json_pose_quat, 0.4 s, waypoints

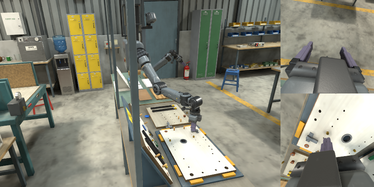R 299 -807 90, 0 1 -100, -67 -74 0, 0. L 640 277 288, 69 7 -72, 2 -100 -7, 94. Base. Camera -220 -1851 821, 14 92 -37, 99 -16 -4
{"right": {"position": [0.299, -0.807, 0.090], "rotation": [0.003, -0.933, 0.360, 0.002], "gripper": 0.000}, "left": {"position": [0.640, 0.277, 0.288], "rotation": [0.036, -0.927, 0.001, -0.373], "gripper": 0.094}, "base": [0.000, 0.000, 0.000]}

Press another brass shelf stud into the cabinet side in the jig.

{"right": {"position": [0.259, -0.764, 0.106], "rotation": [-0.024, -0.967, 0.251, -0.040], "gripper": 0.024}, "left": {"position": [0.640, 0.277, 0.287]}}
